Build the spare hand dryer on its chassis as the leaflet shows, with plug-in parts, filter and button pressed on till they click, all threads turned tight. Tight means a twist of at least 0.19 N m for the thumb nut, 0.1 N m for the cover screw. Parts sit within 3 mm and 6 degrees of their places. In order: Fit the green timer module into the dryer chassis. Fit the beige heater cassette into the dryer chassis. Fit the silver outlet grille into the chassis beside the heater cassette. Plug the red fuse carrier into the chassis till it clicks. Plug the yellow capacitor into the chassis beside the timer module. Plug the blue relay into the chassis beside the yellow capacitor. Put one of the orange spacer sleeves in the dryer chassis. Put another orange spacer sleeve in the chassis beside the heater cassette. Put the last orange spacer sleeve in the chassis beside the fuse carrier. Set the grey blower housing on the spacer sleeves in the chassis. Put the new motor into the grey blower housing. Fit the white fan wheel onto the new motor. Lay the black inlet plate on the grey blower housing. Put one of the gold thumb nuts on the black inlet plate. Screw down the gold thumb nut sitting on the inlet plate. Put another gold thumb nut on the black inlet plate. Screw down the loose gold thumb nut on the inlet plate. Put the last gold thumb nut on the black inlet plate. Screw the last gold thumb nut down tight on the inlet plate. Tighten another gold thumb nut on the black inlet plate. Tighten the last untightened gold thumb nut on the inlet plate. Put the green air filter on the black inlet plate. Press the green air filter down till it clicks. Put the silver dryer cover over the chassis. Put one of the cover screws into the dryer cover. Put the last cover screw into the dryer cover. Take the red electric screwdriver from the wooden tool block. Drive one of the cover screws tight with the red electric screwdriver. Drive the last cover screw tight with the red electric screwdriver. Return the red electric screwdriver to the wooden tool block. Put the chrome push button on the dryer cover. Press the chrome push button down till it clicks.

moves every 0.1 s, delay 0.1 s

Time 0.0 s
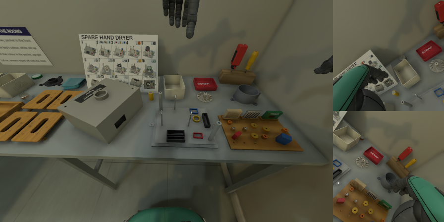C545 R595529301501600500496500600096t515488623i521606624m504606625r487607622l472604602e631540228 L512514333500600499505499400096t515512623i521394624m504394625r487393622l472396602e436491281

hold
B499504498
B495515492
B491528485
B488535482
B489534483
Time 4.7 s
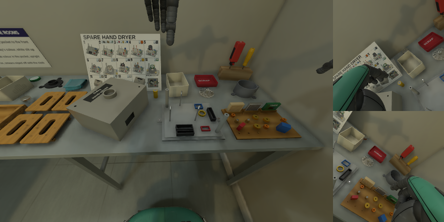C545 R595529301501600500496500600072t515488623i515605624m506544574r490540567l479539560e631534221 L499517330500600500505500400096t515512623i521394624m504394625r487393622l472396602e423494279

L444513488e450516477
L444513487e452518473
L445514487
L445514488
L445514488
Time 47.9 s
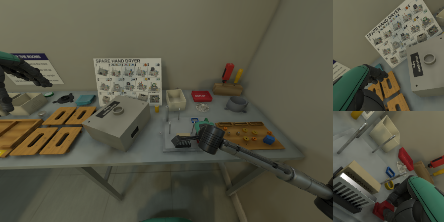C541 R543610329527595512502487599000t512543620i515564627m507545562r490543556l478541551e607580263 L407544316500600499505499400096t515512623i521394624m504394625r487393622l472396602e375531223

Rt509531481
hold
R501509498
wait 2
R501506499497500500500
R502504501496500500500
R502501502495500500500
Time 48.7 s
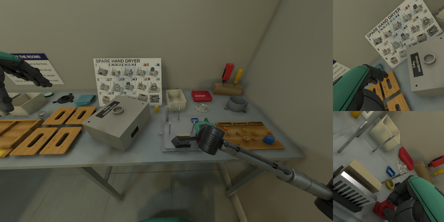C541 R543610329527596511502488599000t512543620i515564627m507545562r490543556l478541551e607580263 L407544316500600499505499400096t515512623i521394624m504394625r487393622l472396602e374531223

R502499503496500500500
R502497504496500500500
R502494505
R501491504
R501488503t507534479
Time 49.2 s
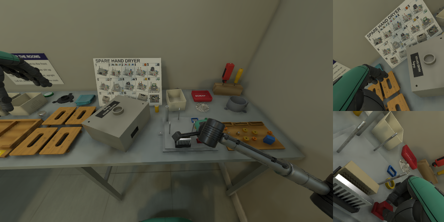C541 R543609329527596505502495600000t514540621i516562627m507545562r490543556l478541551e606580265 L407544316500600499505499400096t515512623i521394624m504394625r487393622l472396602e374530223

R501485503
R500484502
R499494499499500500500
R500498500
hold
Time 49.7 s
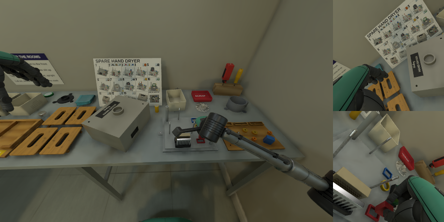C541 R543604330527596504502495600000t512541621i516562627m507545562r490543556l478541551e605579267 L407544316500600499505499400096t515512623i521394624m504394625r487393622l472396602e374531223

hold
Rt508531482i510452471
Rt507524488i508458479
Rt506520491i506462483
Rt506517493i506466486
Rt505517494i505470488
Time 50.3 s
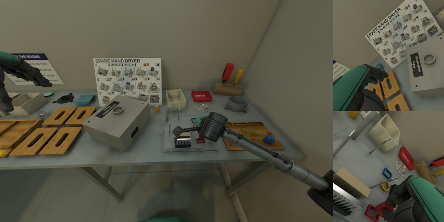C541 R544604330527596504502495600000t513539622i516561627m507545562r490543556l478541551e605579267 L407544316500600499505499400096t515512623i521394624m504394625r487393622l472396602e374531223

Rt505518493i504476490
Rt505518493i504479491
R500500500t504518493i503481492
R500498500t504517494i503482493
R500489500
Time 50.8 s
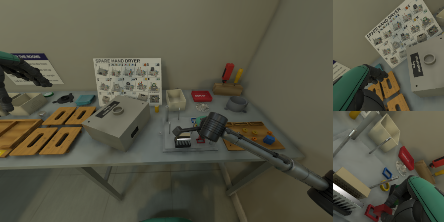C541 R544604330527596504502495600002t513534623i516557626m507545562r490543556l478541551e605579267 L407544316500600499505499400096t515512623i521394624m504394625r487393622l472396602e374531223

R499477501i503483494
R497464505501500500500e493491518
R493454511t503516495e487488526
R488451519502501499500t503517494
R483457526503502499500
